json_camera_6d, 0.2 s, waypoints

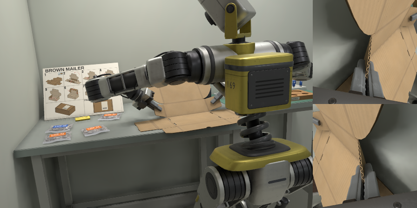R 297 -11 1427, -70 71 -2, 35 36 86, 2. L 12 27 1352, 77 52 37, 62 -49 -61, 2. Base. Camera 386, -7 -97 -23
{"right": {"position": [0.297, -0.011, 1.427], "rotation": [-0.622, -0.601, 0.502, 0.345, 0.365, 0.865], "gripper": 0.002}, "left": {"position": [0.012, 0.027, 1.352], "rotation": [0.141, -0.699, 0.701, 0.621, -0.488, -0.613], "gripper": 0.002}, "base": [0.000, 0.000, 0.000]}

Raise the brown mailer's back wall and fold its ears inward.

{"right": {"position": [0.298, -0.009, 1.428], "rotation": [-0.623, -0.718, 0.309, 0.183, 0.251, 0.951], "gripper": 0.000}, "left": {"position": [0.010, 0.028, 1.352], "rotation": [0.198, -0.829, 0.523, 0.545, -0.350, -0.762], "gripper": 0.000}, "base": [-0.001, 0.000, 0.001]}
